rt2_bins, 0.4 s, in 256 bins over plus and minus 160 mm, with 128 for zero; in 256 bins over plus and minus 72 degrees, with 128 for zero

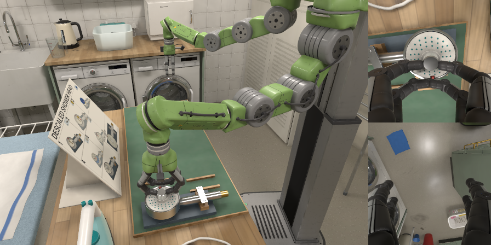R 580 -562 86, 0 0 -100, 0 100 0, 126, tips 18 -74 147, 18 74 147, -18 74 147, -18 -74 147. L 586 441 84, 0 0 -100, 100 6 0, 20, tips 18 19 130, 18 -17 129, -18 -6 130, -18 5 129. Base. Camera 524 994 653, -1 -85 -53, -100 3 -2

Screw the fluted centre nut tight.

0 128 128 128 128 128 128 0 128 128 128 128 128 128 128 128 128 128 128 128 126 128 128 128 128 112 244 128 122 125 128 135 123 128 135 123 128 121 124 128 128 128
